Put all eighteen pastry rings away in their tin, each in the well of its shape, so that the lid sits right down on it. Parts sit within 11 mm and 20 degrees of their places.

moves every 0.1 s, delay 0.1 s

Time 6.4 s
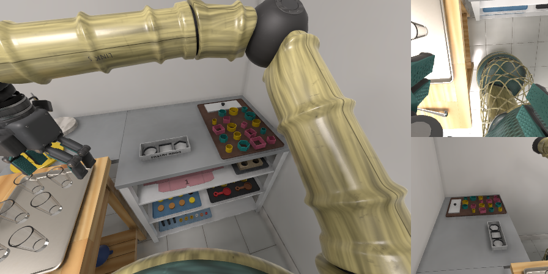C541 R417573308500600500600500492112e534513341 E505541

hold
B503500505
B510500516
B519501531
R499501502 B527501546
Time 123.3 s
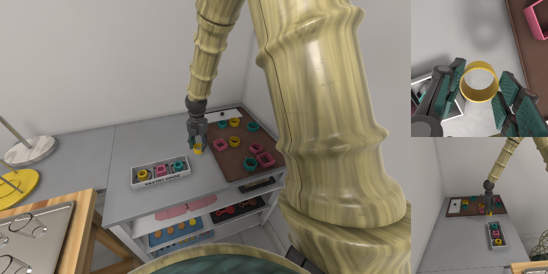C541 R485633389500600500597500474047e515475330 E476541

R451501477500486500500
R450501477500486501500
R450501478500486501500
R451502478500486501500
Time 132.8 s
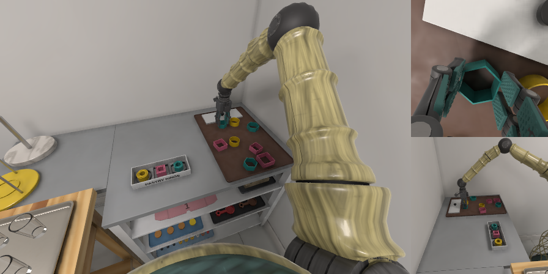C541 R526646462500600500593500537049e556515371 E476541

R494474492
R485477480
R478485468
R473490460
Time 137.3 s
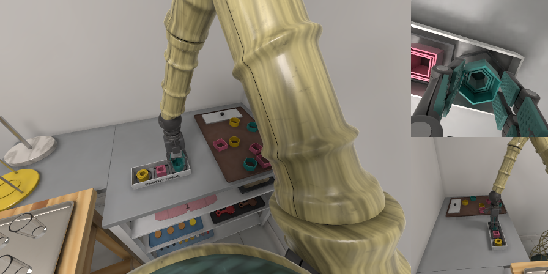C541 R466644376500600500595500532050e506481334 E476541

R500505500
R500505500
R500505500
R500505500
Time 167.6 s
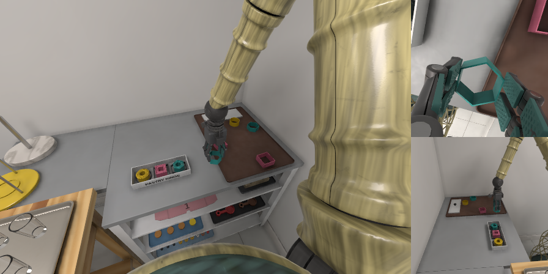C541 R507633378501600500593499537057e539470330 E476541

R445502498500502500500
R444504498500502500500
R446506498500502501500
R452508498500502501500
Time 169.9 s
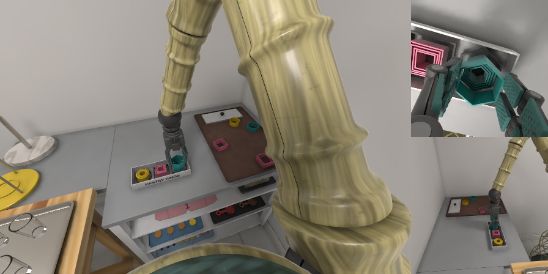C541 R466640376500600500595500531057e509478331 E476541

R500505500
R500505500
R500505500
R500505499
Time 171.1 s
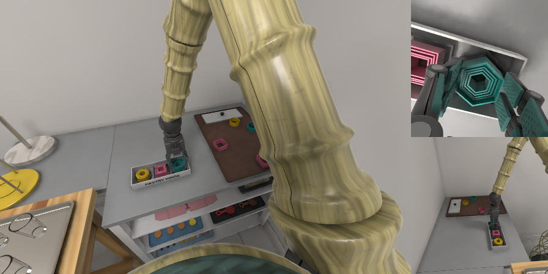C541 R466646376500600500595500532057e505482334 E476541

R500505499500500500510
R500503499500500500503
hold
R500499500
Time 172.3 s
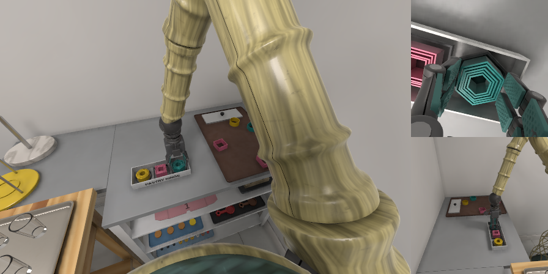C541 R466646376500600500595500532060e505482334 E476541

R522483515499498500509e530492505
R533487524499497500500e536494509
R540492528500496500500
R542494529500495500500
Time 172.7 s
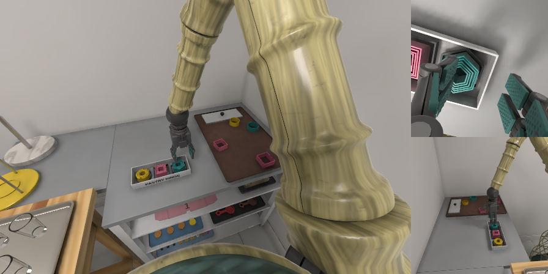C541 R475639382500600500594500535069e516479336 E476541

R542496529500496500500
R542498530500496500500
R542499530500496500500
R542500529500496499500
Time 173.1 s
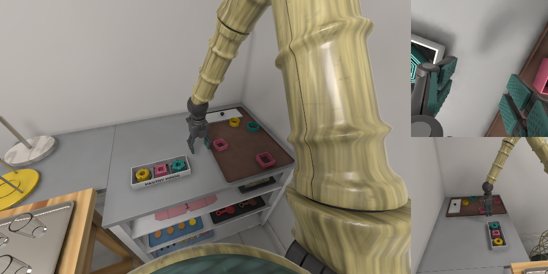C541 R496637397499600500591501542069e539481344 E476541

R541501529501496499500
R540502528501496500500
R536503525500496500500e533511511
R527505519e523510509
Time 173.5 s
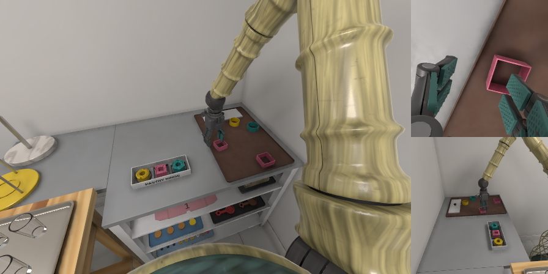C541 R514638410499600500588501547069e554485349 E476541

R515505511501499499500e510507506
R505503504e502503503
Re498500501
R500499500500500500500
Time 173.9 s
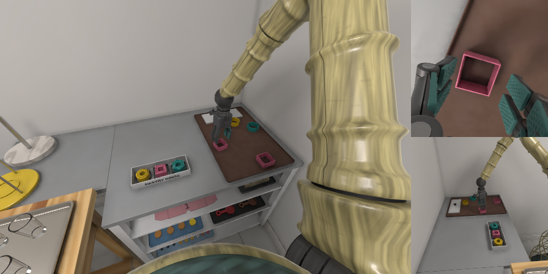C541 R520640415500600500587500549069e557487350 E476541

hold
hold
R499499499
hold
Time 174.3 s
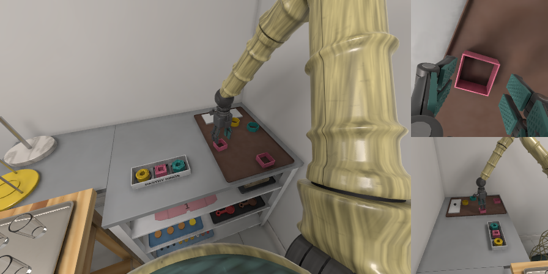C541 R520640415500600500587500549069e557487351 E476541

R499499499
R499499499
hold
R499499499
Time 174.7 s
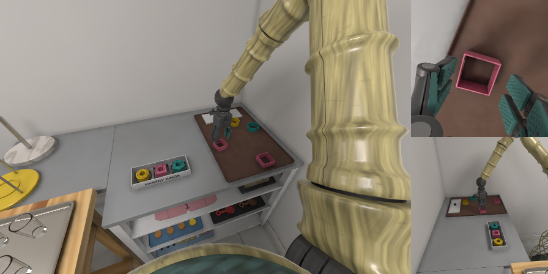C541 R520640414500600500587500549069e557487350 E476541

hold
hold
R499505499
R499510498
R499514498
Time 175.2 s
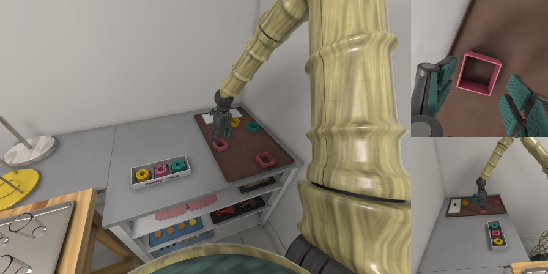C541 R520641414500600500587500549069e556488352 E476541

R499516499
R500513499
R500507500
R500503500
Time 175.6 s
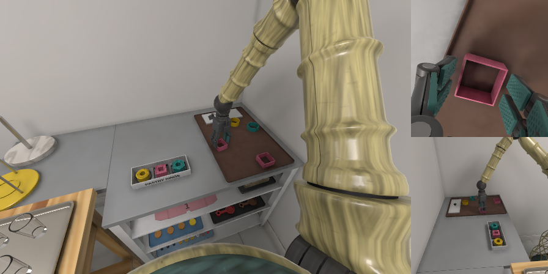C541 R520647414500600500587500549069e554491354 E476541

hold
hold
R500499499500500500484
hold
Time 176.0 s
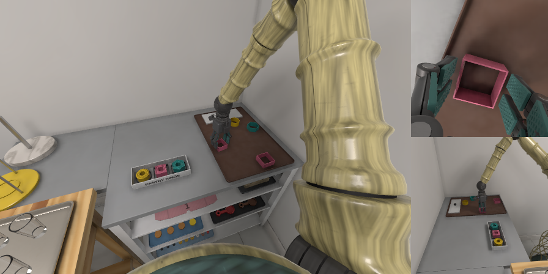C541 R520648414500600500587500549068e554491354 E476541

hold
R499500500
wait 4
R500500500
R501501500
hold
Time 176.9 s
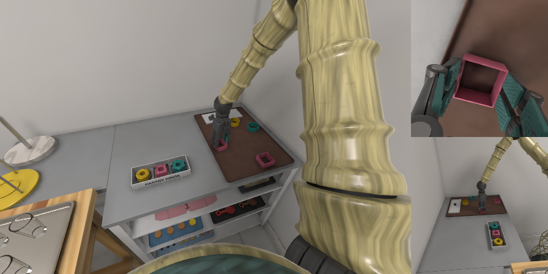C541 R520647414500600500587500549056e554491355 E476541

hold
hold
R500493500
R499485500
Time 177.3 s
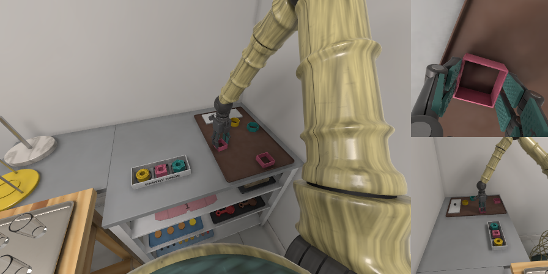C541 R520646414500600500587500549056e555490354 E476541

R496477498
R491473494
R477477486500502500500
R464485478500503500500
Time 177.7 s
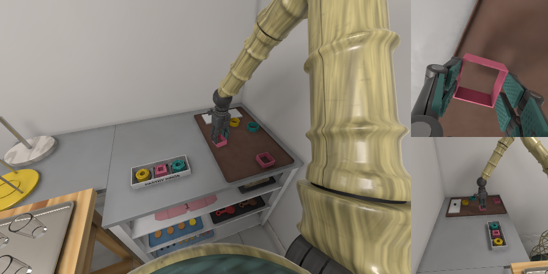C541 R515636411499600500588500548056e553484348 E476541

R456491474500503499500
R454493472500503499500
R454496473500503500500
R454498472499503501500
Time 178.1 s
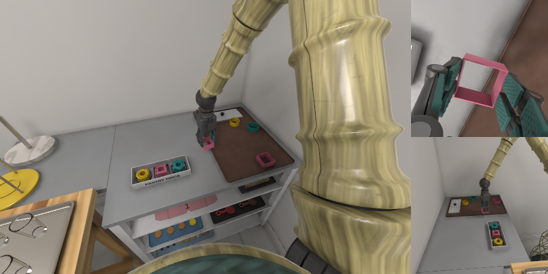C541 R496633399501600501590499544056e536478341 E476541

R454499472499503501500
R454499472500503500500e468497487
R454500472500504500500e467498487
R455501473500504501500
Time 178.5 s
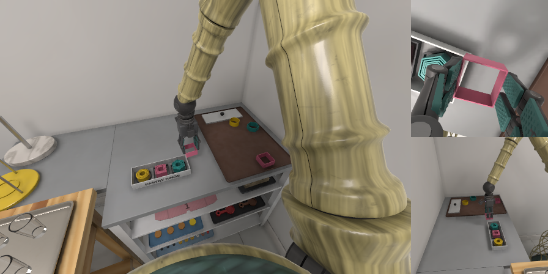C541 R478633388501600500592499540056e524477336 E476541

R454503473500503501500
R454504472500503500500
R456505473500503500500
R461507476500502501500
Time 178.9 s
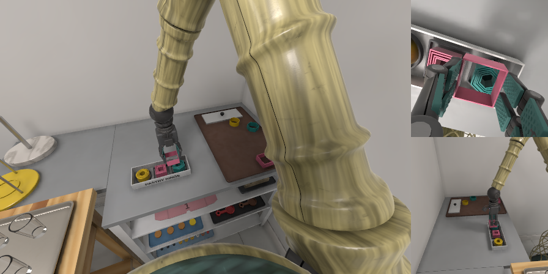C541 R455635374501600501594499534056e503478327 E476541

R473508484500502501500
R484508491
R493505497
R498501499
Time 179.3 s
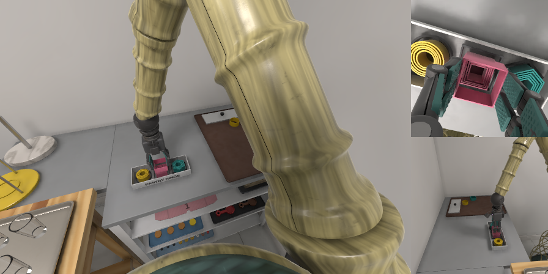C541 R446639369500600500595500532056e496480325 E476541

hold
hold
R500500500
R499501500498500499500
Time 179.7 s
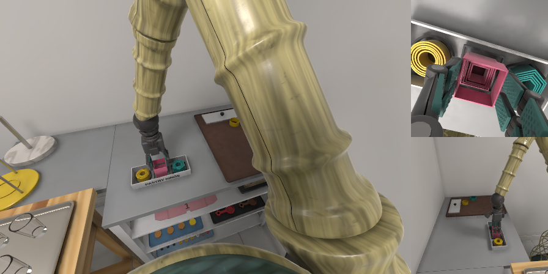C541 R446638369500600500595500533056e496480325 E476541

R499502499
R500504499499501499500
R500504499
R500504499
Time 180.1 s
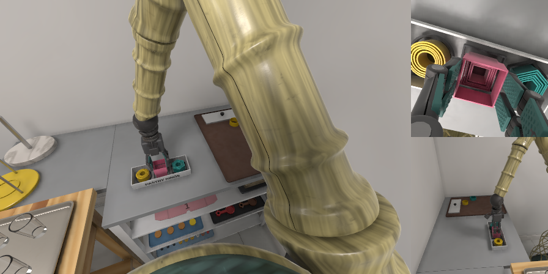C541 R446640368501600498595499532056e495481326 E476541

R500505500
R500505500
R500504500
R500504500
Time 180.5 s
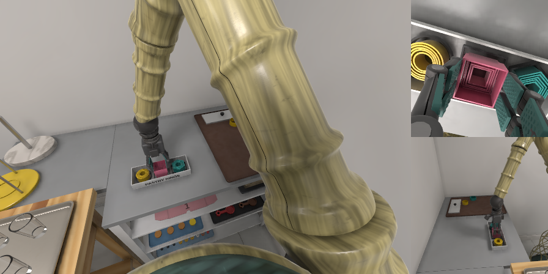C541 R446642368501600498595499532056e494482327 E476541

R500504500
R500504500
R500504500
R500504499
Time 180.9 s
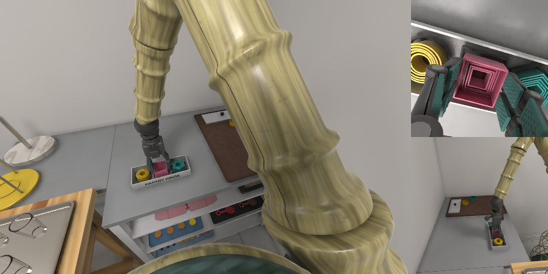C541 R446644368501600498595499532056e493484328 E476541

R500505499
R500505500
R500505500
R500505500
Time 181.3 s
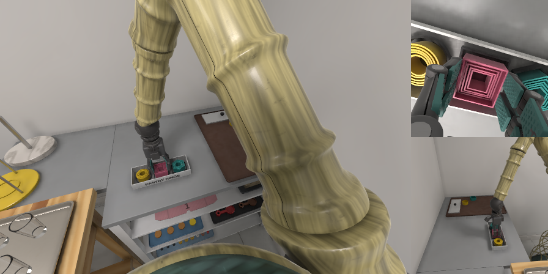C541 R446646368501600498595499532056e493485329 E476541

R500505500500500500510
R500503500500500500503
hold
hold
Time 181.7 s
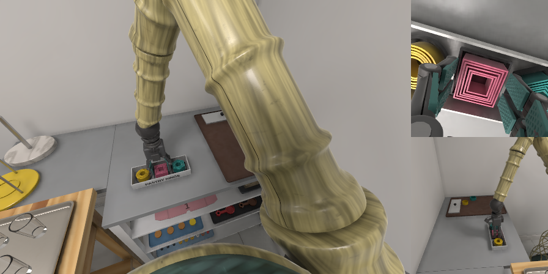C541 R446648368501600498595499532059e492486330 E476541

hold
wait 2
R500492500
R502485501
R511484510500503500500
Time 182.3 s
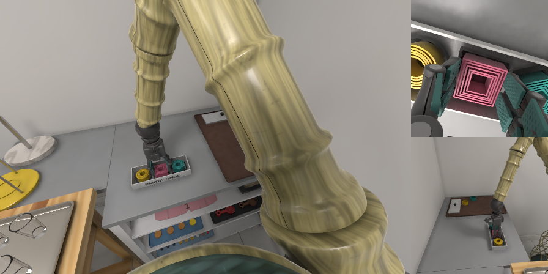C541 R446647368501600498595499532060e492485329 E476541

R522488521500506500516
R531492531500509500500
R536494535500511500500
R537494536500511500500e529500517
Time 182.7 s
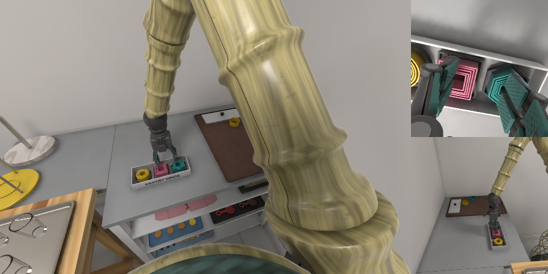C541 R457641379501600498598500522076e503482333 E476541

R537495537500511500500
R539497538500512500500
R539499538501512499500
R537498537501511499500
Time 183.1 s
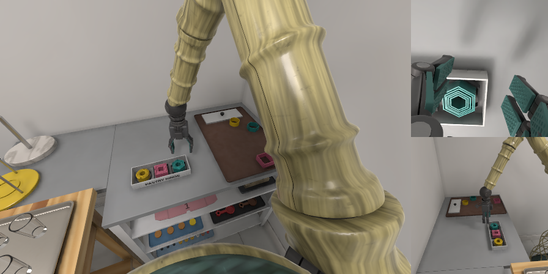C541 R474639396500600498600500504076e515483340 E476541

R537498537501511500500
R538498538501511500500
R538499538501511499500
R537500537500511499500
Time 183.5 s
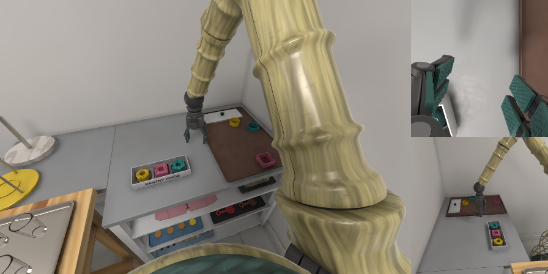C541 R491638413500600499599500487076e524487347 E476541

R537500537500512499500
R538500537501511500500
R538500537501511500500e521512515
R538500537501512499500e520514516
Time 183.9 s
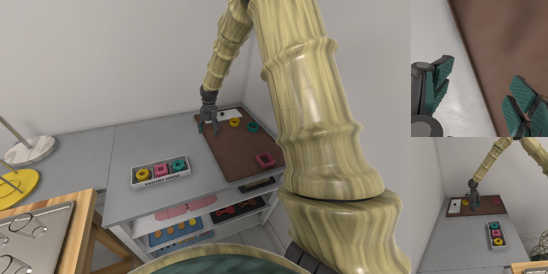C541 R508638430500600499595500470076e533492354 E476541

R538500537501511499500e517515515
R538501537501511500500
R538501538501511500500
R538502538501511499500
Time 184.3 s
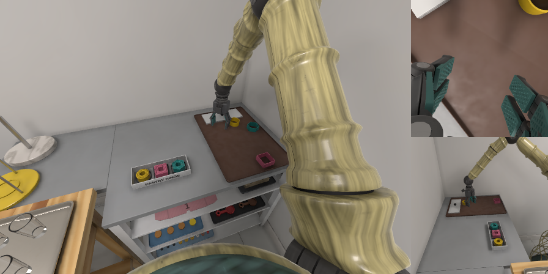C541 R525638447499600499588500453076e541500361 E476541

R537502538501512499500
R536502535501511500500
R533502532501510500500
R525503524501507499500
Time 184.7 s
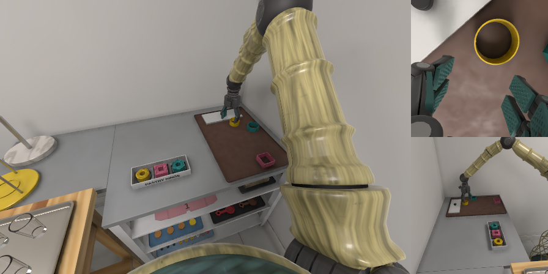C541 R539639461500600499580500441076e546507367 E476541

R514504515501504499500
R505502506501502500500
hold
hold
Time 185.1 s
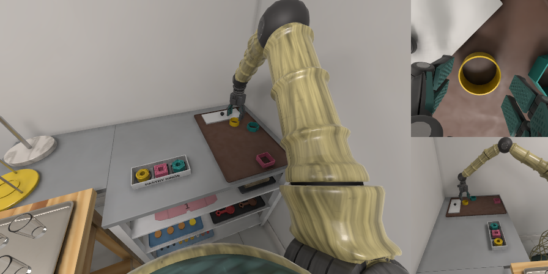C541 R547640469500600500575500434076e549514370 E476541

R499499500
R499500500
R499503500
R500507500
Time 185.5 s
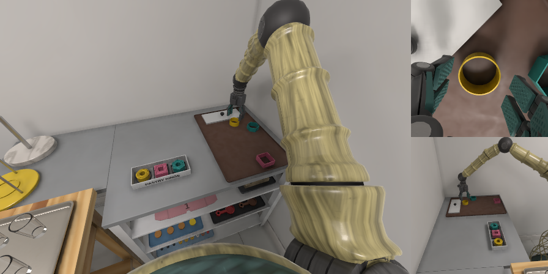C541 R547640469500600500576500434076e549514370 E476541

R500511500
R500514500
R500511500
R500507499
